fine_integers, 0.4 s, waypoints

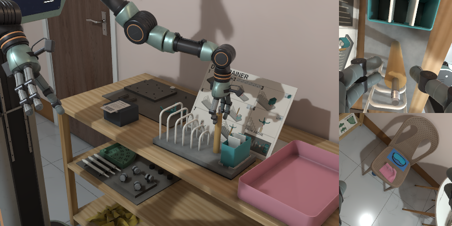R 505 -286 1231, 65 -9 -75, 41 -79 45, 126, tips 0 -75 146, 12 74 147, -12 74 147. L 590 400 957, -1 0 -100, -2 -100 0, 36, tips 0 27 145, 12 -26 147, -12 -26 147. Base. Camera 1174 -803 1606, -50 75 -43, 83 56 1
50531,-28574,123051,25590,8172,9026,12610,0,-7493,14557,1151,7368,14672,-1152,7369,14672,58998,39951,95668,-31373,371,138,3616,0,2728,14507,1151,-2583,14661,-1151,-2614,14681,0,0,0

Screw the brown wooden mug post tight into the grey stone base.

50502,-28555,123062,25577,8173,9031,12610,0,-7487,14559,1151,7360,14675,-1151,7360,14675,58832,39747,95844,-31380,392,34,3500,0,2583,14505,1151,-2390,14659,-1152,-2369,14678,-15,2,0
